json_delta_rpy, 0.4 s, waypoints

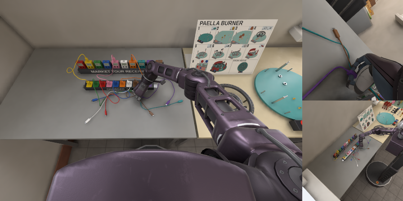R 461 65 804, 12 24 -96, -85 53 3, 0, tips 15 28 90, 18 45 92, 6 36 59, -8 33 53, -18 33 48. Base. Head 0 63. Camera 115 -1 1434, 45 0 -89, 0 -100 0

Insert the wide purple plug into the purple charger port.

{"arm": {"position": {"x": -2.4, "y": -19.8, "z": 4.9}, "thumb": {"thumb_x": 0.4, "thumb_y": 6.1, "thumb_z": -2.4}, "index": {"index_x": -0.6, "index_y": -6.5, "index_z": -3.8}, "middle": {"middle_x": 0.0, "middle_y": 0.1, "middle_z": -4.6}, "ring": {"ring_x": 0.0, "ring_y": 0.0, "ring_z": -2.7}, "little": {"little_x": 0.0, "little_y": 0.0, "little_z": -1.8}}, "base": {"forward": 0.2, "left": 0.4, "turn_left": 0.0}, "head": {"pan": 0.1, "tilt": -0.1}}
